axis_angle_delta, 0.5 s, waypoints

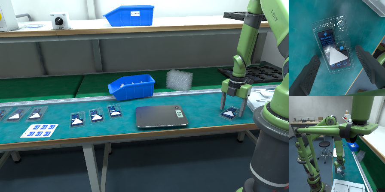R 202 -261 18, 0 0 -100, -99 17 0, 78. Camera 23 581 490, 57 -69 -45, -78 -63 -2

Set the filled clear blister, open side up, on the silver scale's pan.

position: 0.0 0.0 -1.0; rotation: -0.13 -0.10 0.99 0.2
